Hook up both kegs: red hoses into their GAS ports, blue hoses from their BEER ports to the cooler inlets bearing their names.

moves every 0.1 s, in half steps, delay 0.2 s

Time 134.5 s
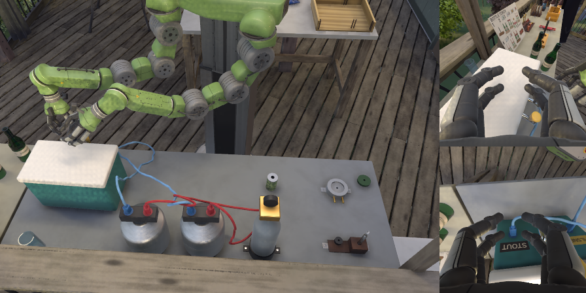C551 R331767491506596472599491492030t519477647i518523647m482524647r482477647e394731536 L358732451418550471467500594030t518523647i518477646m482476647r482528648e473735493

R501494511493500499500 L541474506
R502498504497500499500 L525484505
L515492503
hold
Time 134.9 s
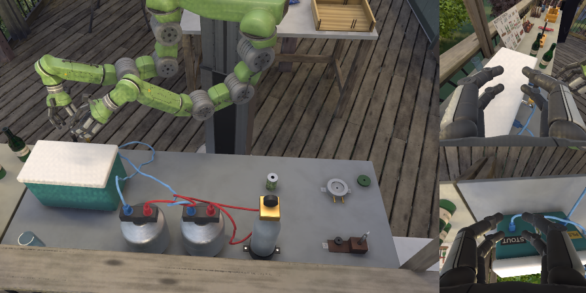C551 R331765495506592462599491494030t519477647i518523647m482524647r482477647e397733542 L369725453418550471467500594030t518523647i518477646m482477647r482523646e478738494

hold
hold
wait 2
R505498502
R507498501
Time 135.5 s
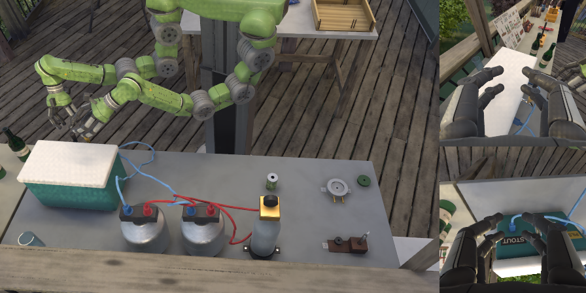C551 R331765495506592462599491494030t519477647i518523647m482524647r482477647e397733542 L369724453419550471467500594030t518523647i518477646m482477647r482523646e479738495

hold
hold
hold
hold
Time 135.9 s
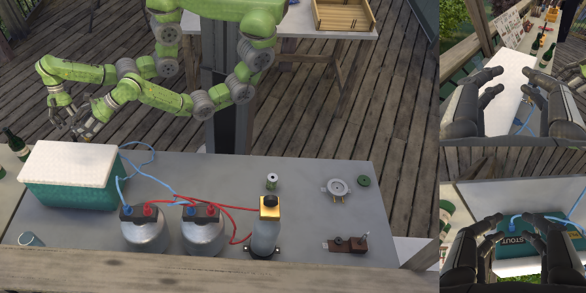C551 R332765495506592462599491494030t519477647i518523647m482524647r482477647e397733543 L370724453419550471467500594030t518523647i518477646m482477647r482523646e479738495

hold
hold
hold
hold
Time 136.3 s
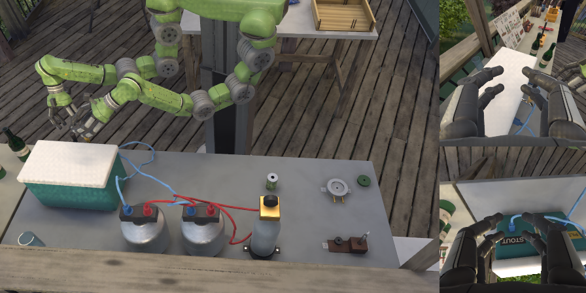C551 R332765494506592462599491494030t519477647i518523647m482524647r482477647e397733542 L369724453419550471467500594030t518523647i518477646m482477647r482523646e479738495

hold
hold
hold
hold
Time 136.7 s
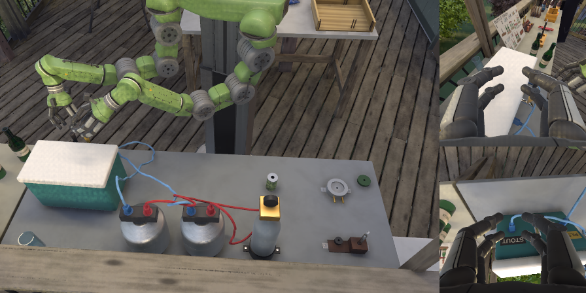C551 R332765495506592462599491494030t519477647i518523647m482524647r482477647e397733543 L369724453419550471467500594030t518523647i518477646m482477647r482523646e479738495

done
